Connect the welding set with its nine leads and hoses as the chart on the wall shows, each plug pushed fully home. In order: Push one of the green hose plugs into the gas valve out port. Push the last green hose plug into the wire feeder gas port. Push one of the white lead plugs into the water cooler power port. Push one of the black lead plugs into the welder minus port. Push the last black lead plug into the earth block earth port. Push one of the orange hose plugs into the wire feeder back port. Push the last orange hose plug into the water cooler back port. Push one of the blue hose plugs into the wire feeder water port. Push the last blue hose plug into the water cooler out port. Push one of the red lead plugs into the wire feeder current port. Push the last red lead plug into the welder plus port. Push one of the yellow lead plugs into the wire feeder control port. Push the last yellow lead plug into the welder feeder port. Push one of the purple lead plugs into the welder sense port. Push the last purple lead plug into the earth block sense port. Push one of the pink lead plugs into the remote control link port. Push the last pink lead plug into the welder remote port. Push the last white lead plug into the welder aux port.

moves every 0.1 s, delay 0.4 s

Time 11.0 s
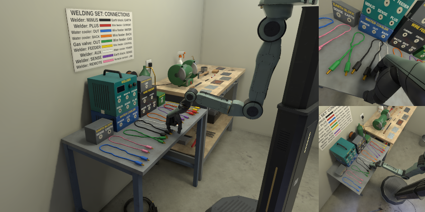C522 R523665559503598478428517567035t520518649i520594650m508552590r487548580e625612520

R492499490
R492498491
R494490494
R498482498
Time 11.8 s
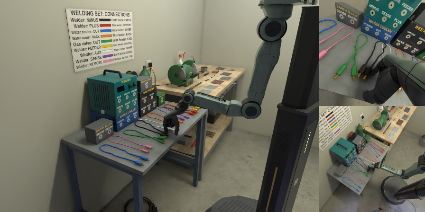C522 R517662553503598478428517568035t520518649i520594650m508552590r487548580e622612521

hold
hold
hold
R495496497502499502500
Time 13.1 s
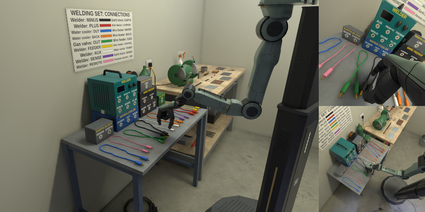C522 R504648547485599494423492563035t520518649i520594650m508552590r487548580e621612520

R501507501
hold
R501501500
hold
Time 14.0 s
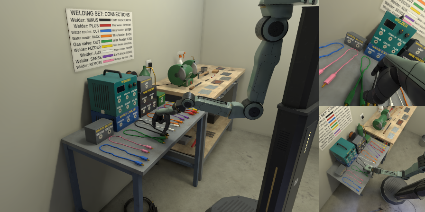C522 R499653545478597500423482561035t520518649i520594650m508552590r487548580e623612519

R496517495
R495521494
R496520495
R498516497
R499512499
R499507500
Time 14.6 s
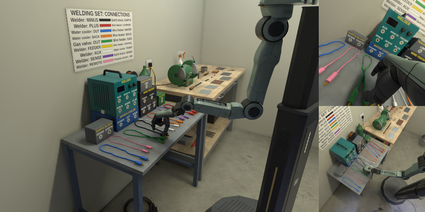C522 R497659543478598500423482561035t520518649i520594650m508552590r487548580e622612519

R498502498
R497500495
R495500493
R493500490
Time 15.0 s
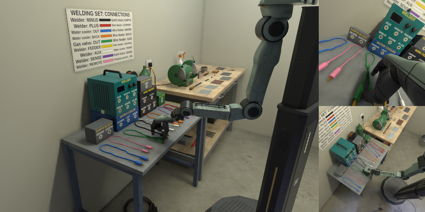C522 R496665542478598500423482561035t520518649i520594650m508552590r487548580e621612519

R492500488
R491500488
R491500488
R491500488
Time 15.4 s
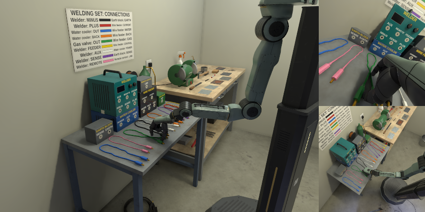C522 R494665539478598500423482561035t520519649i520594650m508552590r487548580e619612519

R491500487
R490500487
R491500488
R491500487
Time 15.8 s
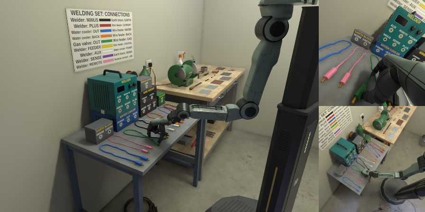C522 R490665534478598500423482561035t520519649i520594650m508552590r487548580e615611518

R491500487
R491500487
R491498488
R493491492
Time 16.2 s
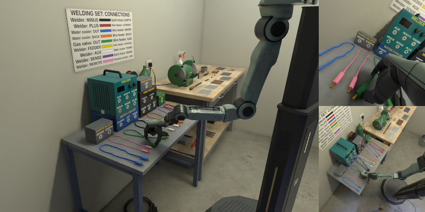C522 R486665529478598500423482561035t519519649i520594650m508552590r487548580e610611517

R497484496
R500481499
R501482501
R501489502
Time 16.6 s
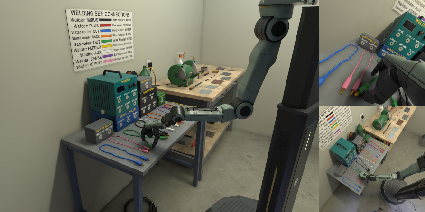C522 R482663524478598500423482561035t519519649i520594650m508552590r487548580e607610516

R500497501
hold
hold
hold
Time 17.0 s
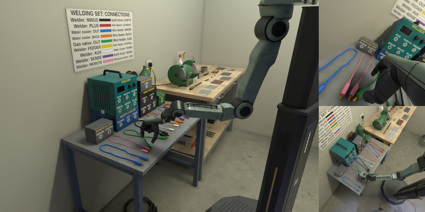C522 R482656524478597500423482561035t519519649i520594650m508552590r487548580e607610516

R503494501499500499500
R506486503
R510476506498500498500
R515467508498501497500
R520460511497502495500
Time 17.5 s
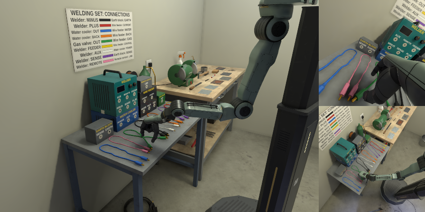C522 R482656524478598500423483561035t519519649i520594650m508552590r487548580e607610516

R524460513496502494500
R530471515495502493500
R535485517494503492500
R540501518493503491500
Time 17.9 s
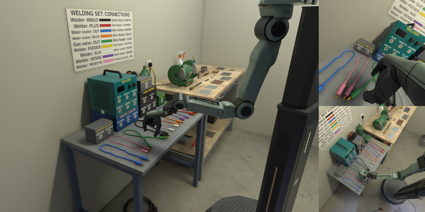C522 R488644526481598497423487562035t519519649i520594650m508552590r487548580e609610517

R542515519492504490500
R538525517493503490500
R530529513494502492500
R519529508496502495500
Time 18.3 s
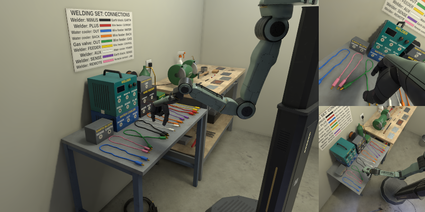C522 R502634532490599489425500566035t520519649i520594650m508552590r487548580e615611519

R511525505
R505519502500501499500
R502513501
R500507500
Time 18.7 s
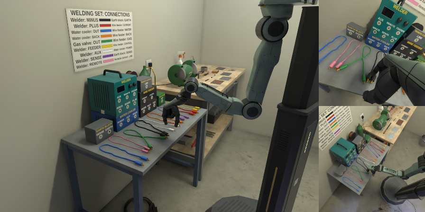C522 R518645538501598479428516568035t519519649i520594650m508552590r487548580e623612519

R500502500
hold
hold
hold
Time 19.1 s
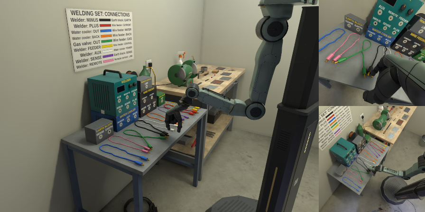C522 R520652539502598478430517569035t520519649i520594650m508552590r487548580e626612519

R498507497
R495515495
R495518495
R496517496500500500500
R498514497
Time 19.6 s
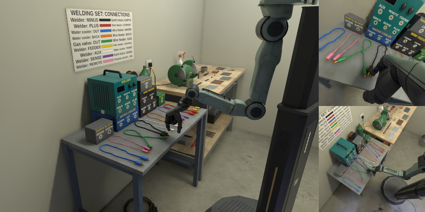C522 R520653539502598478430517569035t520519649i520594650m508552590r487548580e626612519

R500511499
R501506499
R500503498
R498503495
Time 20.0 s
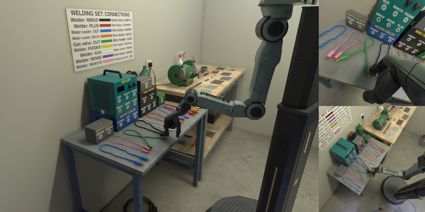C522 R518661537503598478429517569035t520519649i520594650m508552590r487548580e625612519

R498504492
R498504490
R498504489
R497503487
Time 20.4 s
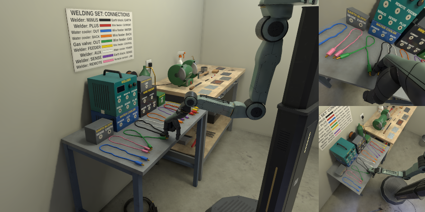C522 R518663536502598478430517569035t520519649i520593650m508552590r487548580e626612519

R497501486
R497499485
R497499485
R497500486
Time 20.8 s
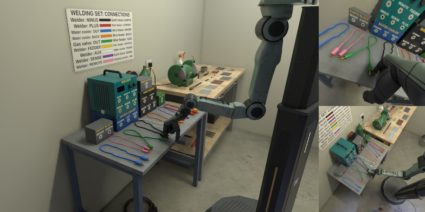C522 R517665531502598478429517569035t520519649i520593650m508552590r487548580e625612519

R497498487
R498491491
R499483496
R500481499
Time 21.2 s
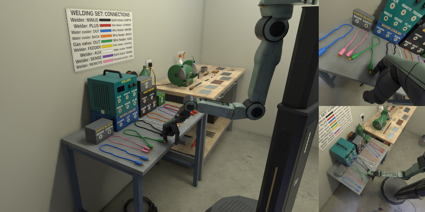C522 R515665525502598478430517569035t520519649i520593650m508552590r487548580e624612518

R500484501
R500491501
R500497500
hold
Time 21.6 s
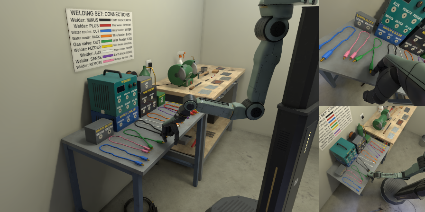C522 R514660522502598478429517569035t520519649i520593650m508552590r487548580e623612518

hold
hold
R500495498500498500500
R501490495499497501500
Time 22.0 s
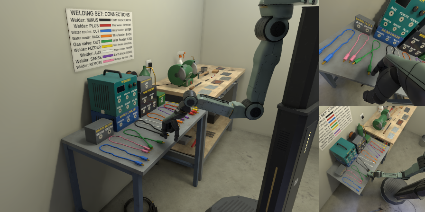C522 R514657522502598478430517569035t520519649i520593650m508552590r487548580e622612518

R502483491499495501500
R503476488499492502500
R504469484498490503500
R505466481497489503500
R504468482498489502500
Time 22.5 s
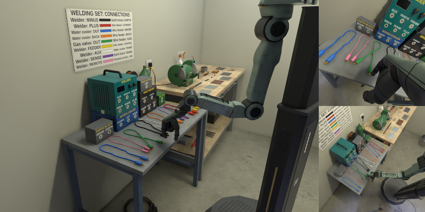C522 R514654520502597478427517566035t519519649i520593650m508552590r487548580e622612518

R503473486498491502500
R502481490498494501500
R501488494499496500500
R500494497
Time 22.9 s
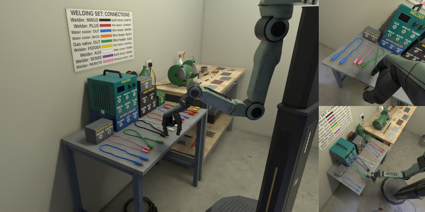C522 R516640513501597476417515554035t520519649i520593650m508552590r487548580e623612518

hold
hold
R500500500
hold
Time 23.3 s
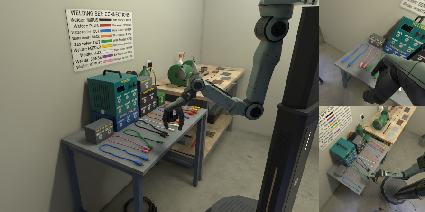C522 R517632509502597475413514547035t520519649i520593650m508552590r487548580e621612518

hold
B503500503
B511500512
B523500524
B534501537
B543502547
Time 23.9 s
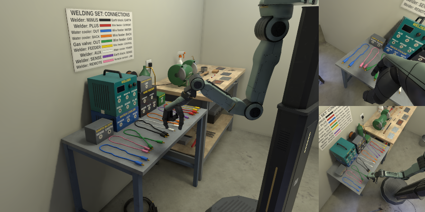C522 R516632508502597474413514547035t520519649i520593650m508552590r487548580e621612518

R498501500 B549502553
R500500499500499500500 B553503556
R500500499 B555503559
B553503556
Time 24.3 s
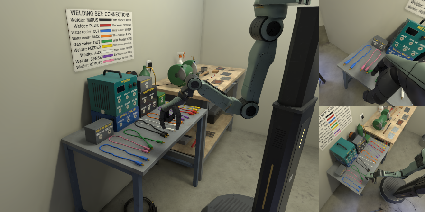C522 R509632506504597475409514539035t520519649i520593650m508552590r487548580e610612526

B548502551
B541502543
B532501534
B521501522
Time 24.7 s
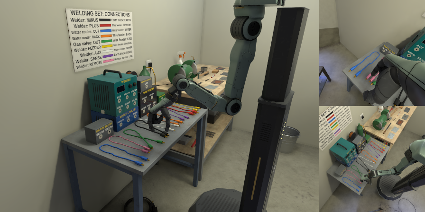C522 R494632500508597476403514522035t520519649i520593650m508552590r487548580e590612537

R502499500 B509501510
R502499501
hold
hold
